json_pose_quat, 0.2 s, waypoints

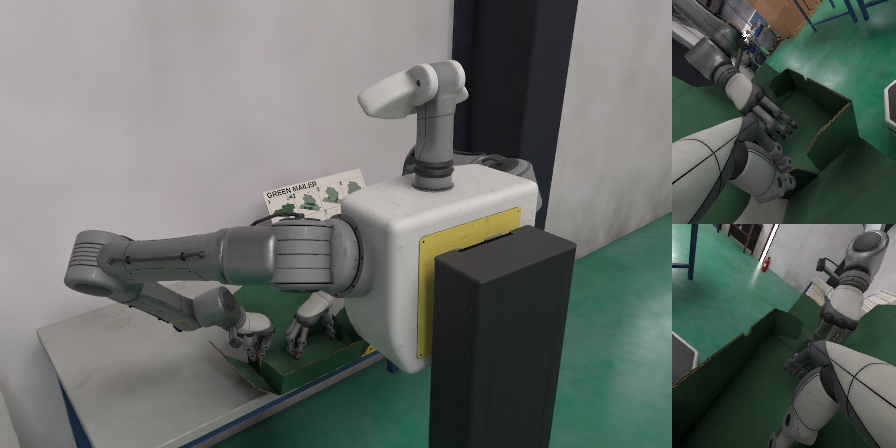R 508 -7 836, 0 1 -100, -7 100 1, 104, tips 9 -9 133, 25 112 135, 6 111 135, -12 112 131. L 527 150 859, 26 2 -97, -8 100 0, 0, tips 17 -40 134, 25 -52 135, 6 -55 135, -11 -57 130. Base. Camera -629 612 1726, 79 -48 -39, -53 -84 -3
{"right": {"position": [0.508, -0.007, 0.836], "rotation": [0.001, -0.036, 0.999, 0.003], "gripper": 0.104, "thumb": [0.009, -0.009, 0.133], "index": [0.025, 0.112, 0.135], "middle": [0.006, 0.111, 0.135], "ring": [-0.012, 0.112, 0.131]}, "left": {"position": [0.527, 0.150, 0.859], "rotation": [0.131, -0.039, 0.991, 0.004], "gripper": 0.000, "thumb": [0.017, -0.040, 0.134], "index": [0.025, -0.052, 0.135], "middle": [0.006, -0.055, 0.135], "ring": [-0.011, -0.057, 0.130]}, "base": [0.000, 0.000, 0.000]}

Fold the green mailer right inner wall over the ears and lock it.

{"right": {"position": [0.500, -0.036, 0.929], "rotation": [0.000, -0.044, 0.999, 0.002], "thumb": [0.008, -0.010, 0.133], "middle": [0.006, 0.112, 0.135], "ring": [-0.012, 0.113, 0.131]}, "left": {"position": [0.528, 0.150, 0.856], "rotation": [0.123, -0.039, 0.992, 0.004], "thumb": [0.019, -0.072, 0.120], "index": [0.020, -0.036, 0.128], "middle": [0.006, -0.047, 0.131], "ring": [-0.011, -0.055, 0.130]}, "base": [0.001, 0.000, 0.000]}
